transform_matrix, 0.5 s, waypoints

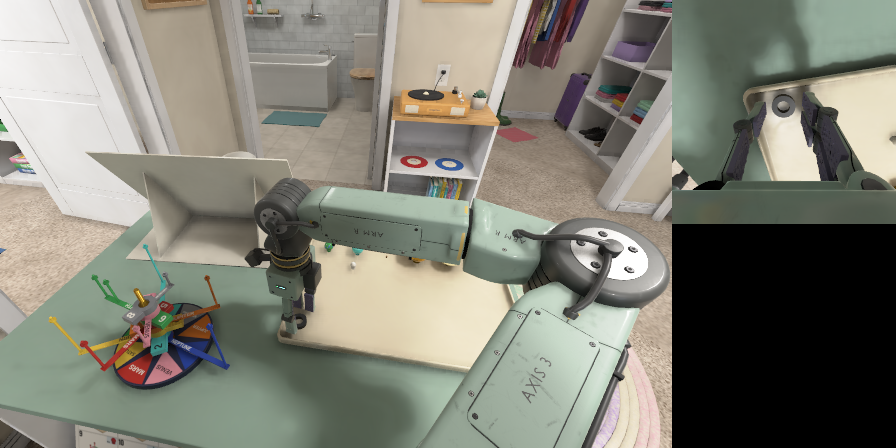R 616 40 34, 0 0 -100, 92 -39 0, 45. Base. Camera 242 -6 533, 79 -6 -61, -7 -100 0
matrix: 0.395 0.919 -0.001 0.616 0.919 -0.395 0.001 0.040 0.000 -0.001 -1.000 0.034; gripper: 0.045
base: 0.000 0.000 0.000

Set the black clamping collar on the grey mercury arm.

matrix: 0.394 0.919 -0.001 0.615 0.919 -0.394 0.001 0.040 0.001 -0.001 -1.000 0.024
